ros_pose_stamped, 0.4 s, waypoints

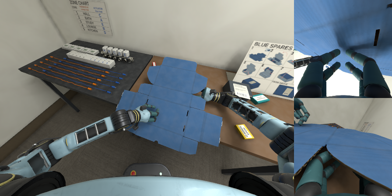R 558 -272 876, 41 91 -8, 82 -32 47, 12, tips 19 -14 131, 19 14 130, -19 14 131, -19 -14 131. L 414 -41 861, 51 -66 -55, 72 67 -15, 11, tips 18 14 131, 19 -14 131, -19 -14 131, -19 14 131. Base. Head 0 52. Camera 129 -1 1345, 62 0 -79, 0 -100 0
right_pose: {position: {x: 0.5576, y: -0.2716, z: 0.8760}, orientation: {x: -0.501, y: -0.538, z: -0.642, w: 0.220}}
right_gripper: {position: 0.0116}
right_thumb: {thumb_x: 0.0188, thumb_y: -0.0141, thumb_z: 0.1309}
right_index: {index_x: 0.0186, index_y: 0.0137, index_z: 0.1305}
right_middle: {middle_x: -0.0186, middle_y: 0.0140, middle_z: 0.1314}
right_ring: {ring_x: -0.0186, ring_y: -0.0141, ring_z: 0.1314}
left_pose: {position: {x: 0.4135, y: -0.0415, z: 0.8608}, orientation: {x: 0.318, y: 0.821, z: -0.248, w: 0.405}}
left_gripper: {position: 0.0114}
left_thumb: {thumb_x: 0.0185, thumb_y: 0.0137, thumb_z: 0.1306}
left_index: {index_x: 0.0186, index_y: -0.0139, index_z: 0.1308}
left_middle: {middle_x: -0.0186, middle_y: -0.0138, middle_z: 0.1307}
left_ring: {ring_x: -0.0186, ring_y: 0.0137, ring_z: 0.1308}
base: {forward: 0.0000, left: 0.0000, turn_left: 0.000}
head: {pan: 0.002, tilt: 0.902}

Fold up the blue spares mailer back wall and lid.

right_pose: {position: {x: 0.5517, y: -0.2632, z: 0.8811}, orientation: {x: -0.431, y: -0.581, z: -0.666, w: 0.182}}
right_gripper: {position: 0.0108}
right_thumb: {thumb_x: 0.0188, thumb_y: -0.0134, thumb_z: 0.1317}
right_index: {index_x: 0.0186, index_y: 0.0137, index_z: 0.1314}
left_pose: {position: {x: 0.4145, y: -0.0403, z: 0.8377}, orientation: {x: 0.317, y: 0.821, z: -0.247, w: 0.405}}
left_gripper: {position: 0.0120}
left_thumb: {thumb_x: 0.0185, thumb_y: 0.0139, thumb_z: 0.1306}
left_middle: {middle_x: -0.0186, middle_y: -0.0139, middle_z: 0.1308}
left_ring: {ring_x: -0.0186, ring_y: 0.0138, ring_z: 0.1308}
base: {forward: -0.0001, left: 0.0000, turn_left: 0.000}
